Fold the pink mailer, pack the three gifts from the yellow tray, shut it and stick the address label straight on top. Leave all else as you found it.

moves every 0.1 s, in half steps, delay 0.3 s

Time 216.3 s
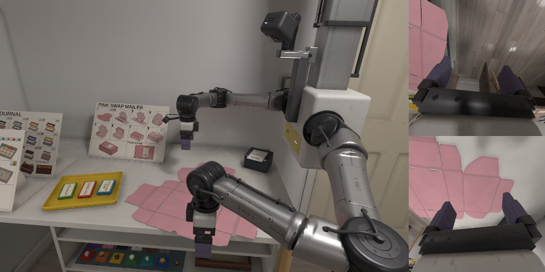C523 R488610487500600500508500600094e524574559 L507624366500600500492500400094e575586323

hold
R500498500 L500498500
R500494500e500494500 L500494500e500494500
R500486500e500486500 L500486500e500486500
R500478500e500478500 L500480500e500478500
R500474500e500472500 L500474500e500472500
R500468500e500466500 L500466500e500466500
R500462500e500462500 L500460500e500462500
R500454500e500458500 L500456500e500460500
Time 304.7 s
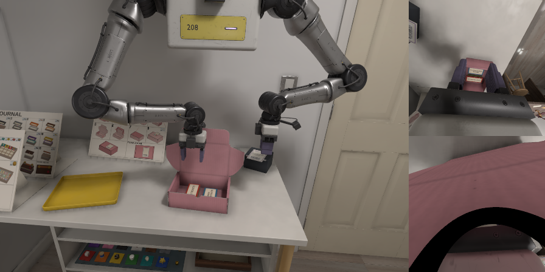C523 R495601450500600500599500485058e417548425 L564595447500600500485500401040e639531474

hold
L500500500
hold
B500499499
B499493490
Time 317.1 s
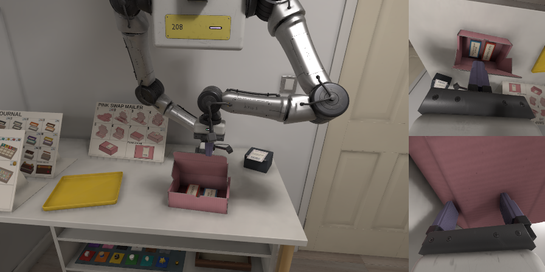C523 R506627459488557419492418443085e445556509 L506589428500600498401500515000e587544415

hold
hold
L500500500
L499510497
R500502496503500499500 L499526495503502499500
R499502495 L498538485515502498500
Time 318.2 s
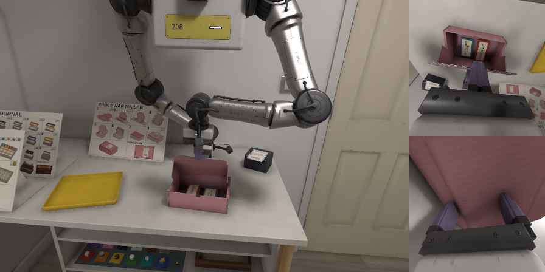C523 R506628458488559420491419441085e444556509 L500598427502599512401500516000e580547415

R499500495503500499500 L500542496555500491500
R499500495503502499500 L501538503549500492500
R498500492503502499500 L502536508536500494500
R499500490504500500500 L502536513521500496500
R498502487505500499500 L504540516505500499500
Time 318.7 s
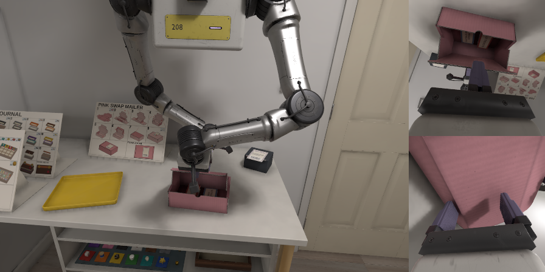C523 R506628459488563423490422438086e444556510 L499608421509580559401500515000e570548412

R498502485505500499500 L504546524493502500500
R496502484508500498500 L506548529483502501500
R496504484511500497500 L505544526476500504500
R497504486513500498500 L504538521476500504500
R499504490510500499500 L505532519479500504500
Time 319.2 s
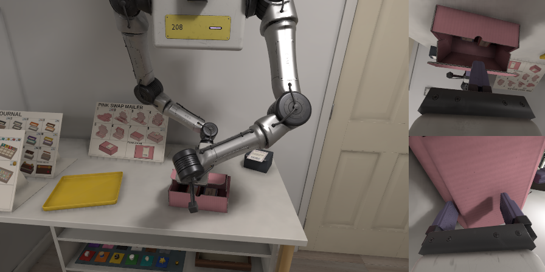C523 R506629459489569429489428431086e443555511 L499617422511575566401500516000e566550415

R499504490510500499500 L504526521485500502500
R498504492513500498500 L504522524490500501500
R499506490515500498500 L503522518495500501500
R499510490521500496500 L501526505
R497512489526500495500 L500522496
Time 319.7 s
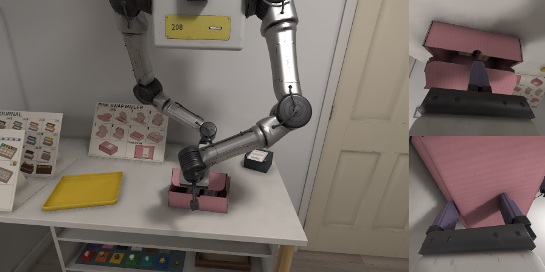C523 R506629457490577437488437424085e442555511 L500626426508586551401500515000e569552419

R497512489528500496500 L499512490
R496514491533500496500 L499504490
R498514492536500494500
R499516495539500493500
R498518496536500494500
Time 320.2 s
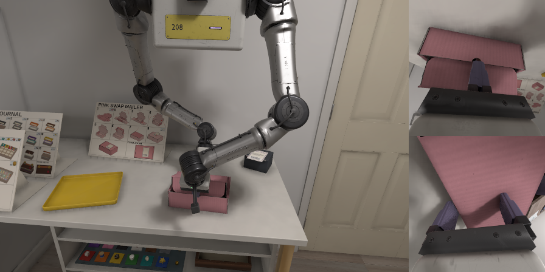C523 R505631455493589456486455412085e443556509 L500630426507587549401500515000e567552419

R498514499531500495500 L500500504
R499512502525500497500
R499510502520500498500
R499508502518500497500
R499506502513500498500
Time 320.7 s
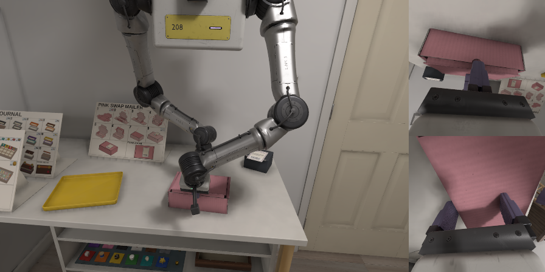C523 R505634455498599484485484402085e444558504 L500630425507587549401500515000e567552419

hold
R499506502503500499500
hold
hold
R498484503504500500460 L513478506500500500534
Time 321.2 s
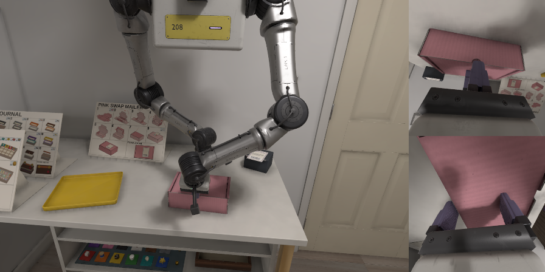C523 R505635455499600494485494401085e445558503 L500630425507587549401500515000e567552419

R492458505504500500460 L531460514
R486432508503500499460 L558462540
R476418513 L575474569
R471412517503500499460 L585486588502500497500
R469412516503500499460 L588494590502496489500
R479412515502500501460 L588502590504482463500
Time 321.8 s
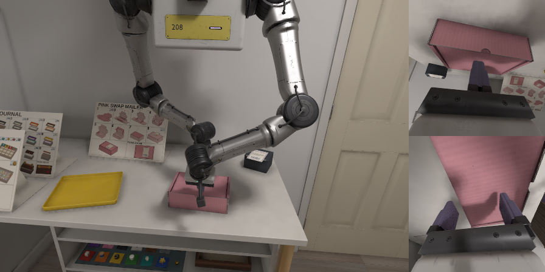C523 R503624456500600496485496401074e440556508 L508623431507587549401500515002e582550422

R493410519502500501460 L591506592509468435500
R508410521502500501460 L590510591510462422500
R520422521502500501466 L588514590511462420500
R532468521 L588520590511462420500
R533520520 L585524591509462419500
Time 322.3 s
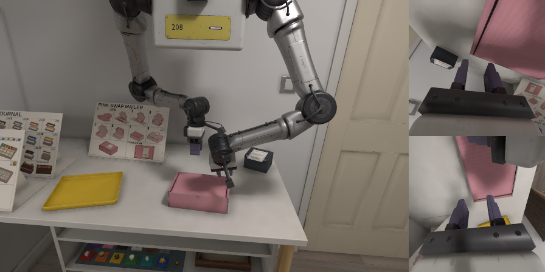C523 R498601460500600498485498401029e437553516 L532623455526579555405532500034e594551434

R521562512503500499500 L581524591509464419500
R506582506 L576522590510464422500
R500578500 L562518579507468434500
R500560500 L545514560505476449500
R500532500 L523508535503486472500
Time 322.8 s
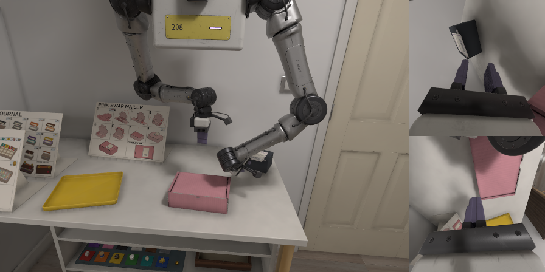C523 R504602465500600500485500401000e441553516 L555628480550542576456588480034e593555449

R498510499
hold
R500500500
L500500500
L503500507
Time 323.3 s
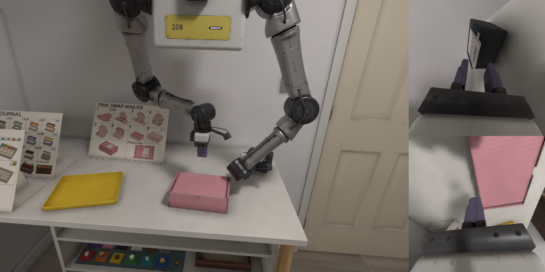C523 R504613465500600500485500401000e440553514 L563631491548524584489597479034e592556455

L506500513500498500500
hold
L502500504
hold
hold
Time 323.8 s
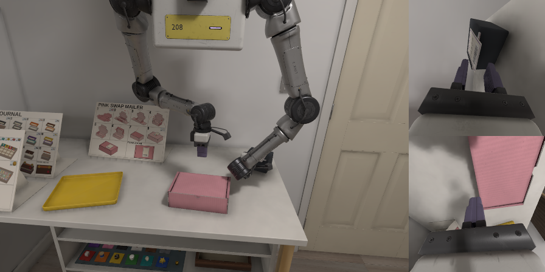C523 R504613465500600500485500401000e440553514 L564631493547524585488597479034e593556456

L510504518
L519508535
L523506539500498500500
L519504530500498500466
L512502519
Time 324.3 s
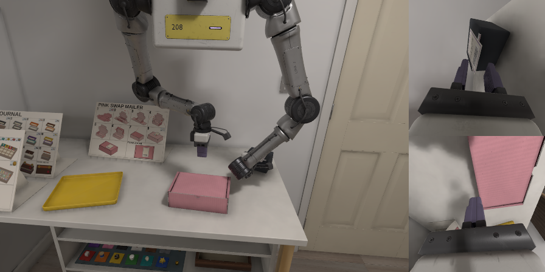C523 R504613465500600500485500401000e440553514 L566632496547524585488597479034e594556458

L504498512
hold
L502496501
L500498500
hold
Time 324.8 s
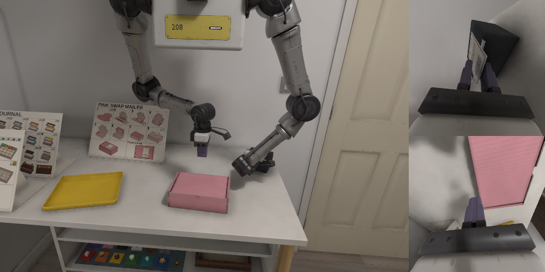C523 R504613465500600500485500401000e440553514 L568632501547524585489597479012e596555460

hold
L500490500
L500476500
L499460497
L497452493
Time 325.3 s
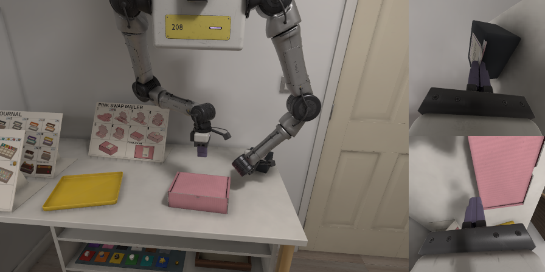C523 R504613465500600500485500401000e440553514 L569631501547524585489597479000e597555460

L497446493500498500500
L492444490500494500500
L470456465500492500500
L447476437502490501500
L430492423502488501500e466514444
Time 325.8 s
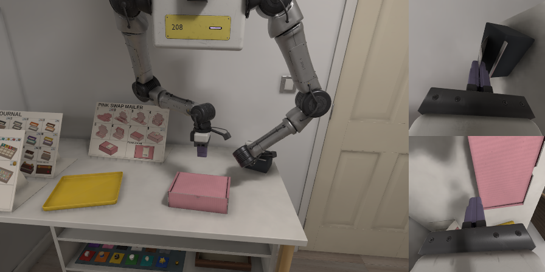C523 R504613465500600500485500401000e440553514 L568618500545525586489597478000e606550460

L427500423501488498500e454514425
L427504423501488498500e449514430
L424506424500488500500e445514444
L423506426500488500500e442510442
L423506426500488500500e440508445
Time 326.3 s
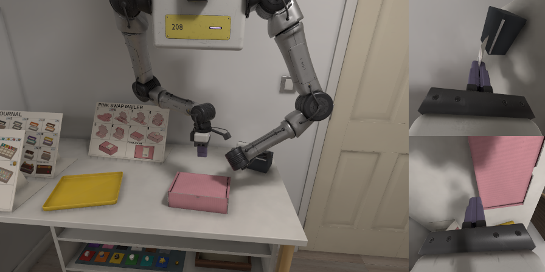C523 R504613465500600500485500401000e440553514 L551615481536524590491597477000e597553446

L424506424500488500500
L425506427500488500500
L425506427500488500500e433502457
L423506426500488500500e427496447
L424506424499490502500
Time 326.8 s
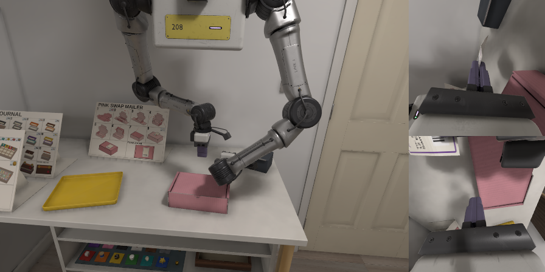C523 R504613465500600500485500401000e440553514 L530617461526524594494597477000e581555433

L427504428499490502500
L437504438500490500500
L452504452498492499500
L473502475
L492500493500498500500
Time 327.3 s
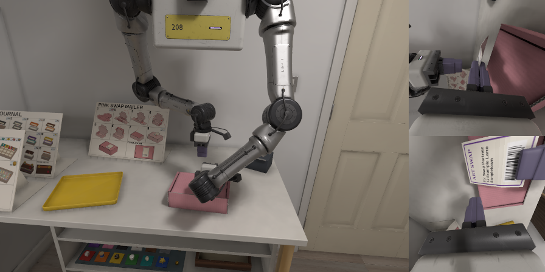C523 R504613465500600500485500401000e440553514 L511618442516524596496597477000e561554423

hold
hold
L501512503
R501502498 L501524503
R507514485 L500526500497502501500
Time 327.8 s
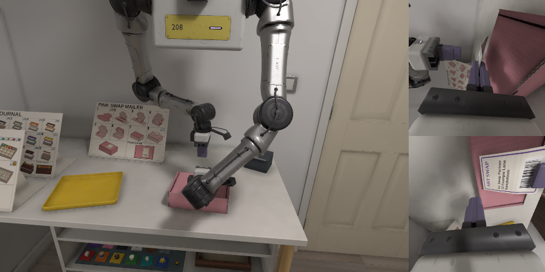C523 R504613465500600500485500401000e440553514 L507618439514524596496597476000e557554421

R512530468 L500522493495502501500
R516536458 L501520487493500500500
R514536462 L498520487492500502500
R511538462 L498524492489500503500
R510538460 L498524492487500502500
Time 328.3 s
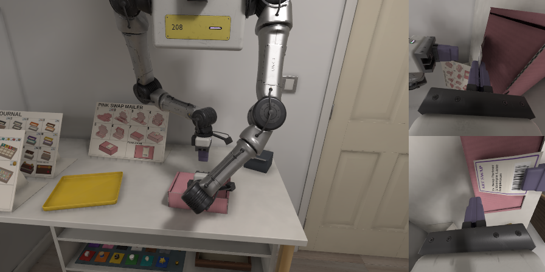C523 R506618459500600499485500401000e443556509 L508624437515527595496596473000e551554422

R509538461 L500524493488500500500
R507538465 L499522495490500501500
R504536474 L498514499
R502532485 L500506500497500501500
R500526496 L500500500
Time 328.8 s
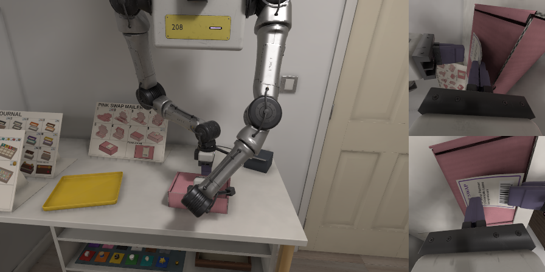C523 R509628449500600500485500401000e448559499 L507630436514536592495593464000e548554422

R498518499 L500498500500500500510
R500510500 L500496500500500500509
L500492500
hold
L500494493
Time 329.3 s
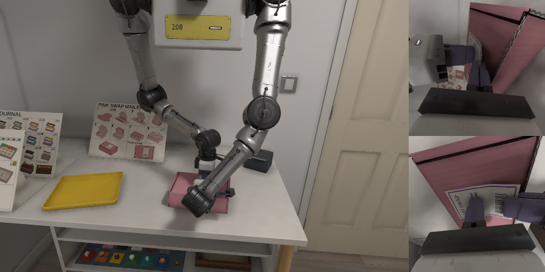C523 R509633447500600500485500401000e449560496 L507631436514538592494593463002e548554422

L497490475
R499504502 L492484451
R499492502 L490478440
R499482497 L492472444
R497484477 L493468446
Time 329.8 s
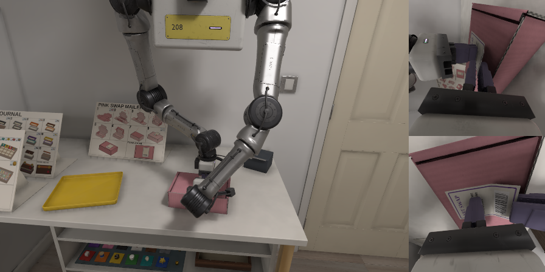C523 R509634447500600500485500401000e449560496 L506628430514537592494593463008e547552419

R494494456 L493468449
R491498445 L495480466
R492500451
R496508472 L501500503
R499514490
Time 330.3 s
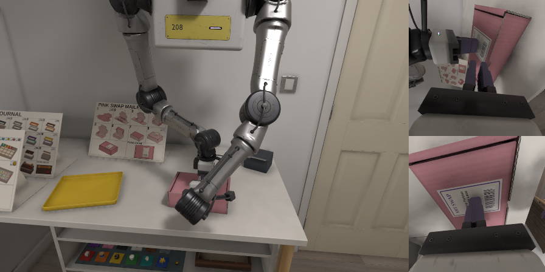C523 R508631440500600499485500401000e449561492 L504621417514538592494593463008e544548413

R500514500
R500512500
hold
hold
R500490500
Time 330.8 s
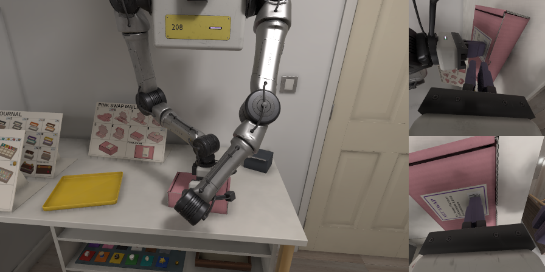C523 R507634436500600500485500401000e450562488 L504621417514537592494593463008e544548413

R501480505
R505482538
R510494572
R514500590
R513502580
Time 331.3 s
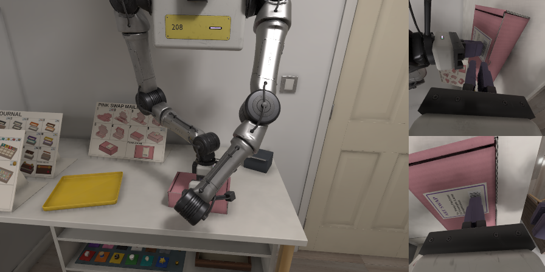C523 R508631439500600499485499401000e449561491 L504621417514537592494593463008e544548413

R508508549
R503514518
R500514500
R501512498
hold
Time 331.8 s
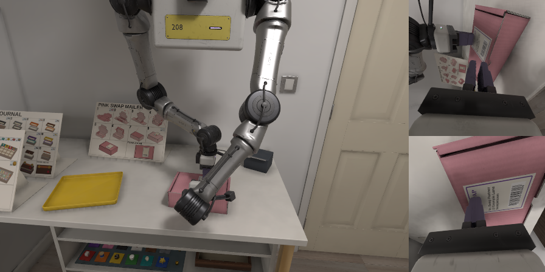C523 R510633455500600499485499401000e448559501 L504621417514537592494593463008e544548413

L500500500
hold
hold
R499486502 L500492500500500500540e512496491
R496462502500500500540 L500484500500500500540
R491438504500500500540 L503482499500500500540
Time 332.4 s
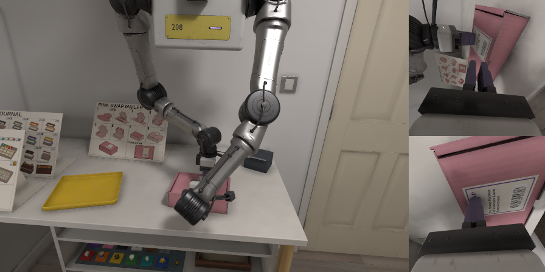C523 R510634455500600500485500401000e449559500 L504621417514537592494593463008e544548413

R479426508500500500540 L500482500500500500540
R464428513500500500540 L500484500500500500540
R455434517500500500540 L498484499500500500540
R455446517502500501540 L500482500500498500540
R462462512502498501540 L500484500500500500540
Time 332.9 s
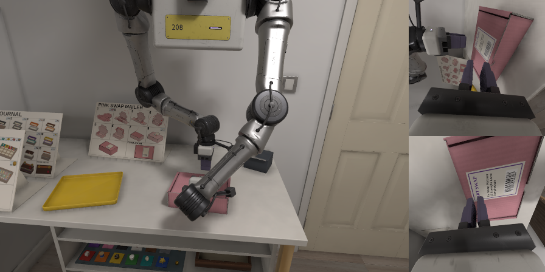C523 R506618456500600500485500401015e443557507 L504616417514538592494593463026e550547411

R480480506500500500540 L503490499500500500540
R492494502500500500540 L500496500500500500540
R500500500500500500540 L502500501500500500532
R500500500500500500533
hold
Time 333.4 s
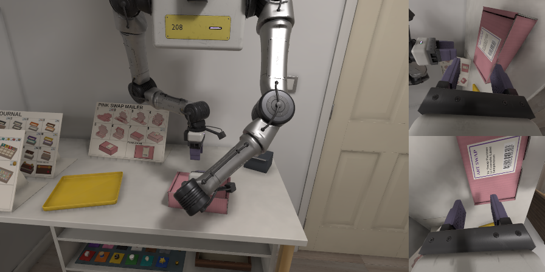C523 R498609459501600500485500401060e436555512 L504613417514538591494593463071e553547410

hold
hold
hold
hold
hold
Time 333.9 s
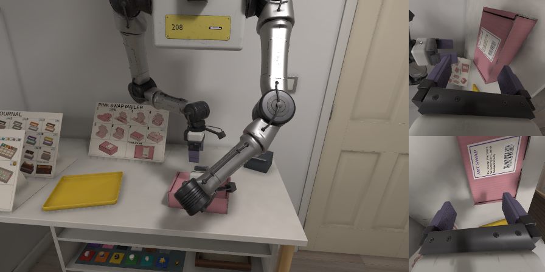C523 R498609459501600500485500401093e436555512 L504613417514538591494593463094e553547410

hold
hold
hold
hold
hold
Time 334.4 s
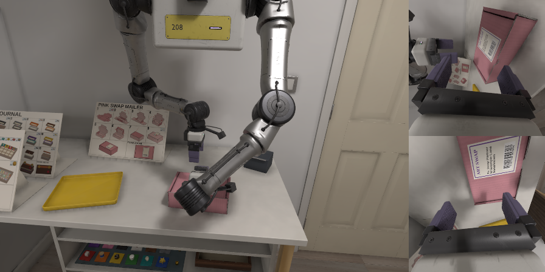C523 R498609459501600500485500401093e436555512 L504613417514538591494593463094e553547410

hold
hold
hold
hold
hold
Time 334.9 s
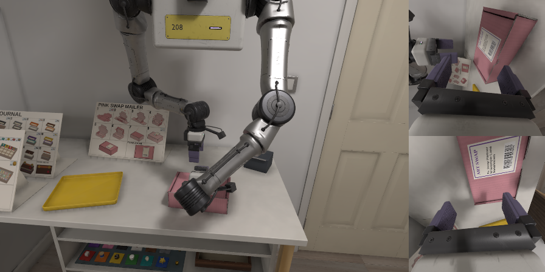C523 R498609459501600500485500401093e436555512 L504613417514538591494593463094e553547410

done
